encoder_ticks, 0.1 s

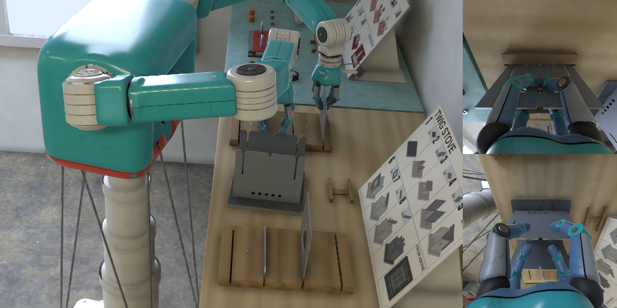R joints 100 11 -78 86 -82 86 -49, 354 85 158, -1 -1 -100, 79 -61 0, 45, tips 0 -29 123, 29 0 123, 0 29 123, -29 0 123. L joints 75 73 -78 106 -88 78 15, 448 335 100, 0 0 -100, 84 -55 0, 4, tips 0 10 123, 10 0 122, 0 -8 124, -8 0 124. Torso joints 478. Base. Camera 561 -1357 1021, -18 82 -55, 97 24 5
3188,2177,1165,3026,1117,3022,1494,45,0,-29,123,29,0,123,0,29,123,-29,0,123,2898,2880,1156,3251,1048,2933,2216,4,0,10,123,10,0,122,0,-8,124,-8,0,124,478,0,0,2048

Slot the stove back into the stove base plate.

3201,2182,1178,3023,1130,3035,1492,45,0,-29,123,30,0,123,0,29,123,-29,0,123,2899,2880,1157,3251,1047,2933,2216,0,0,-17,103,-23,0,94,0,26,91,29,0,90,478,0,0,2048
